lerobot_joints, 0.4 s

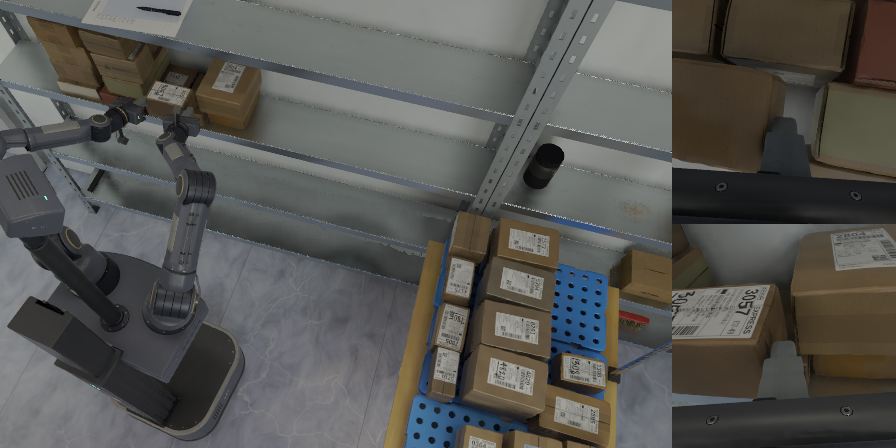R joints -20 49 18 86 52 -33 112, 668 94 1153, 89 29 -34, 29 -96 -6, 0. L joints 47 35 58 105 38 -28 -78, 651 256 1153, 94 -6 -33, 4 100 -6, 0. Torso joints 578. Base. Camera -283 -817 2583, 45 17 -87, 39 -92 2
{"right_j1.pos": -20.3, "right_j2.pos": 48.7, "right_j3.pos": 17.7, "right_j4.pos": 85.7, "right_j5.pos": 51.9, "right_j6.pos": -33.0, "right_j7.pos": 112.1, "right_grip.pos": 0, "left_j1.pos": 46.6, "left_j2.pos": 35.3, "left_j3.pos": 57.7, "left_j4.pos": 105.0, "left_j5.pos": 38.3, "left_j6.pos": -28.0, "left_j7.pos": -78.0, "left_grip.pos": 0, "t1.pos": 578.0, "forward.pos": 0.0, "left.pos": 0.0, "turn_left.pos": 0.0}

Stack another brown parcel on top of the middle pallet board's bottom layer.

{"right_j1.pos": -22.4, "right_j2.pos": 42.5, "right_j3.pos": 20.7, "right_j4.pos": 98.9, "right_j5.pos": 50.0, "right_j6.pos": -40.1, "right_j7.pos": 118.4, "right_grip.pos": 0, "left_j1.pos": 60.2, "left_j2.pos": 28.0, "left_j3.pos": 69.0, "left_j4.pos": 118.5, "left_j5.pos": 34.0, "left_j6.pos": -29.0, "left_j7.pos": -70.1, "left_grip.pos": 0, "t1.pos": 577.5, "forward.pos": -0.1, "left.pos": 0.1, "turn_left.pos": 0.0}
